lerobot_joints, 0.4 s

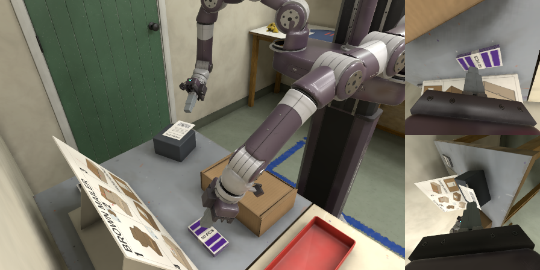R joints 65 54 40 82 -95 -62 -71, 379 -402 111, 77 42 -47, -52 1 -85, 0. L joints -11 97 -15 46 -154 -35 138, 665 17 57, 27 -31 -91, 57 82 -11, 0. Torso joints 835. Base. Camera 960 357 643, -54 -62 -57, -74 67 -3
{"right_j1.pos": 64.7, "right_j2.pos": 53.9, "right_j3.pos": 40.1, "right_j4.pos": 82.1, "right_j5.pos": -95.0, "right_j6.pos": -62.0, "right_j7.pos": -71.1, "right_grip.pos": 0, "left_j1.pos": -10.7, "left_j2.pos": 97.3, "left_j3.pos": -14.6, "left_j4.pos": 46.0, "left_j5.pos": -153.8, "left_j6.pos": -34.8, "left_j7.pos": 137.7, "left_grip.pos": 0, "t1.pos": 834.9, "forward.pos": 0.0, "left.pos": 0.0, "turn_left.pos": 0.0}

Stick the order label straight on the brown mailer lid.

{"right_j1.pos": 60.8, "right_j2.pos": 74.1, "right_j3.pos": 25.1, "right_j4.pos": 60.1, "right_j5.pos": -105.1, "right_j6.pos": -64.1, "right_j7.pos": -49.6, "right_grip.pos": 0, "left_j1.pos": -10.6, "left_j2.pos": 103.3, "left_j3.pos": -14.4, "left_j4.pos": 38.0, "left_j5.pos": -154.7, "left_j6.pos": -35.6, "left_j7.pos": 139.0, "left_grip.pos": 0, "t1.pos": 835.0, "forward.pos": 0.0, "left.pos": -0.1, "turn_left.pos": 0.0}
